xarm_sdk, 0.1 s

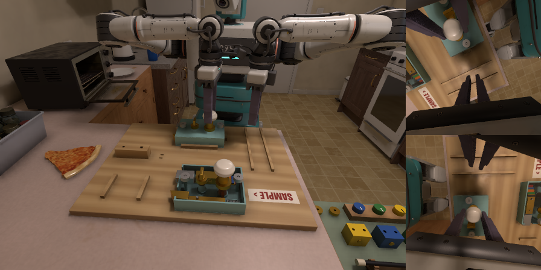R 349 -18 1009, 0 0 -100, 100 -2 0, 47. L 341 121 1006, 0 0 -100, -99 16 0, 15. Base. Camera 968 95 1331, -83 -18 -53, -22 98 0
right.set_servo_cartesian([349.5, -17.6, 1009.2, 180.0, -0.2, 88.6])
right.set_gripper_position(313)
left.set_servo_cartesian([341.3, 121.4, 1005.7, 179.8, 0.0, -99.0])
left.set_gripper_position(98)
base.move(0.0, 0.0, 0.0)

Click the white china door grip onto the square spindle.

right.set_servo_cartesian([349.2, -17.8, 1008.2, 180.0, 0.0, 88.7])
right.set_gripper_position(380)
left.set_servo_cartesian([341.3, 121.2, 1005.2, 179.8, 0.0, -99.0])
